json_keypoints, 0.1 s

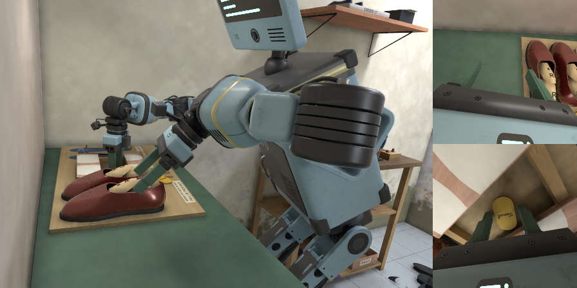R 580 -200 32, 1 0 -100, -29 -96 0, 52. L 491 232 169, 67 1 -74, 2 -100 0, 87. Base. Camera 485 849 423, -23 -94 -26, -97 21 11
{"right": {"points": [579.7, -199.6, 151.9, 590.6, -165.6, 31.9, 570.0, -234.3, 32.0]}, "left": {"points": [410.5, 230.6, 258.3, 492.2, 178.7, 169.4, 489.8, 285.7, 169.2]}, "base": [0.0, 0.0, 0.000]}

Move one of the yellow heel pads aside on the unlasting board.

{"right": {"points": [579.6, -199.7, 145.9, 590.6, -165.6, 25.9, 569.9, -234.3, 26.0]}, "left": {"points": [410.4, 230.5, 258.3, 492.1, 178.7, 169.4, 489.8, 285.6, 169.2]}, "base": [0.0, 0.1, 0.000]}
